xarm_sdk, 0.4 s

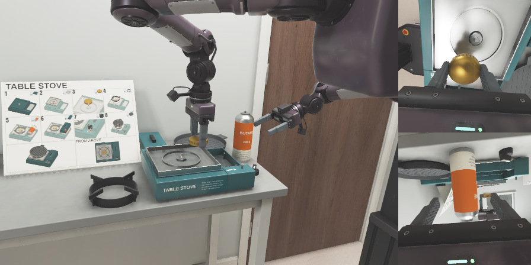R 523 -27 119, 0 93 -38, -100 0 0, 96. L 417 266 135, 0 0 -100, 100 6 0, 56. Base. Camera -448 586 476, 89 -33 -33, -34 -94 4
right.set_servo_cartesian([523.1, -27.2, 119.2, 179.8, 67.9, -90.4])
right.set_gripper_position(742)
left.set_servo_cartesian([417.2, 265.6, 134.6, 179.8, 0.1, 93.5])
left.set_gripper_position(431)
base.move(0.0, 0.0, 0.0)

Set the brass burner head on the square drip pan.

right.set_servo_cartesian([523.1, -27.2, 119.2, 179.9, 67.9, -90.3])
left.set_servo_cartesian([435.3, 313.4, 111.2, 179.7, 0.2, 102.9])
left.set_gripper_position(355)
base.move(-0.1, 0.1, 0.0)
